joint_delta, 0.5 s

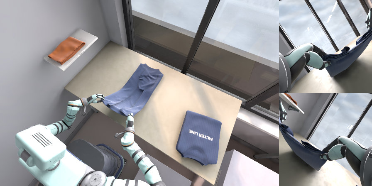R joints 71 85 -69 139 14 -51 122, 497 -144 207, 49 43 -76, 78 17 60, 0, tips 12 31 106, 16 44 106, 4 41 106. L joints 30 15 -7 136 47 -87 48, 497 93 208, 48 -44 -76, -78 18 -60, 1, tips 13 -33 104, 18 -45 105, 4 -47 104. Torso joints 205. Base. Camera 291 -392 1151, 37 26 -89, 53 -85 -3

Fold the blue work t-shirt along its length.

R674524469441801561348500t503523491i500485493m500492496 L663516549443666275666499t501487495i499510496m500504498 B500500500
